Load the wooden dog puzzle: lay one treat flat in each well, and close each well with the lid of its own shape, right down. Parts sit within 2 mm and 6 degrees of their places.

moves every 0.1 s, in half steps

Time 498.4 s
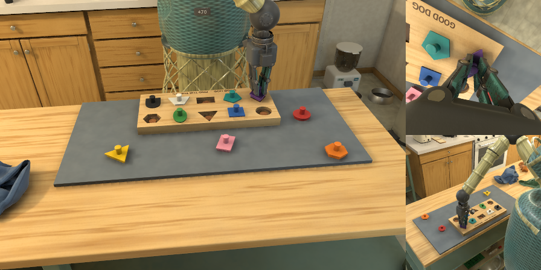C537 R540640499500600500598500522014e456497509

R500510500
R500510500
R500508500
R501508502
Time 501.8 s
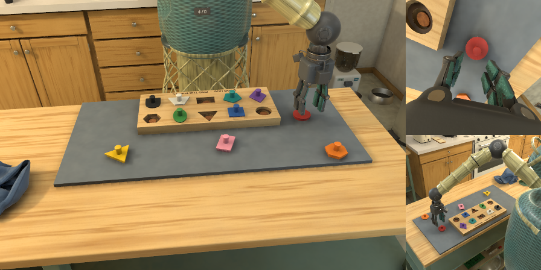C537 R574641471500600500597500523050e477518500

R494520525500500500486
R488538547
R491536543
R495522519
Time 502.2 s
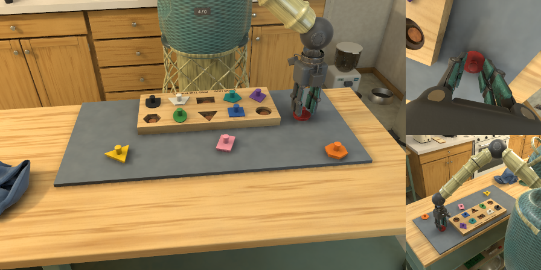C537 R572647478500600500597500523036e478518501

R498512504
R498504501
hold
R501498502500500500474
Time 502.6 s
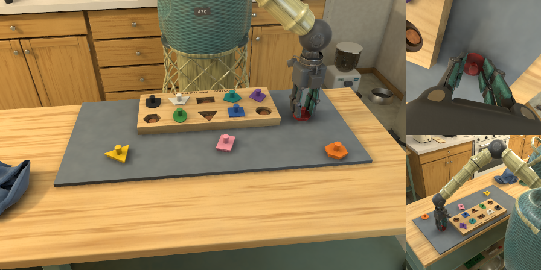C537 R572648478500600500597500523036e479518501

R500500500
hold
hold
hold
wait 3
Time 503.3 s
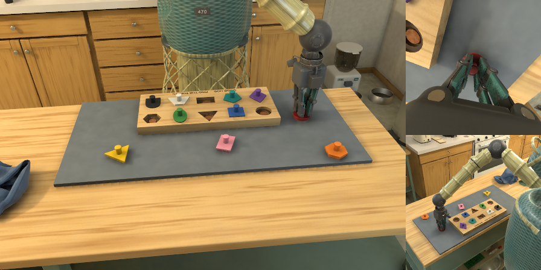C537 R572648478500600500597500523014e479518501

R494472501e482488501
R481446500e466470506
R450434498e441452510
R418444500e421450508
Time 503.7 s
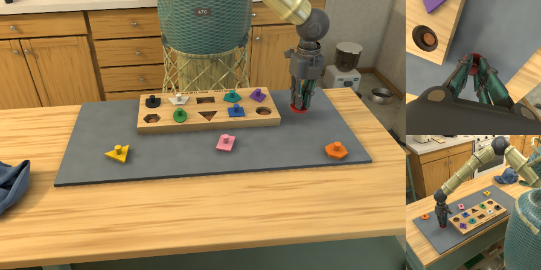C537 R567639478500600500597500523014e472512502

R398468501e411458507
R392494499e413472503
R409516501e434488500
R434524500e458496497
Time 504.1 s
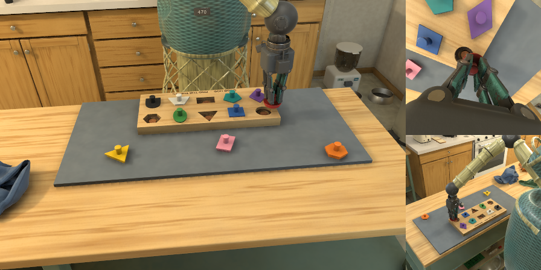C537 R546636478501600500597499523014e454505503

R466518502e482502497
R488508500
hold
hold
